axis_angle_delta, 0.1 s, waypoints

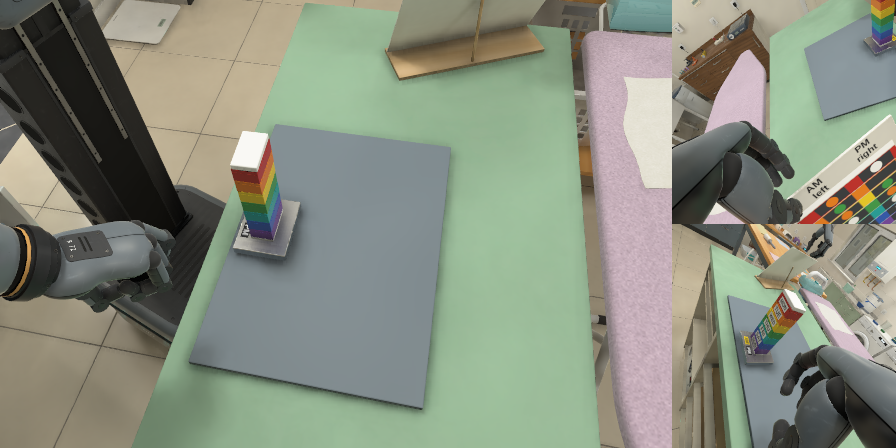R 461 -297 155, 1 0 -100, 41 91 0, 14, tips 18 25 108, 26 68 109, 6 44 75, -13 40 67. L 600 411 247, -14 15 -98, -67 71 21, 23, tips 17 -26 124, 25 -65 125, 6 -66 125, -13 -40 66. Base. Camera 800 -403 674, -30 46 -83, 86 52 -2

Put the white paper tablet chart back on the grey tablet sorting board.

right position: 0.0 0.0 0.0; gripper: 1.5; thumb: -0.1 -0.1 0.0; index: 0.0 -0.1 0.0; middle: 0.0 0.0 0.0; ring: 0.0 0.0 0.0
left position: -1.3 1.3 -4.8; rotation: 0.72 0.70 0.00 5.7; gripper: 0.4; thumb: 0.0 -0.9 0.0; index: -0.1 1.1 0.0; middle: 0.0 1.0 0.0; ring: 0.0 0.0 0.0
base: 0.0 0.0 0.0
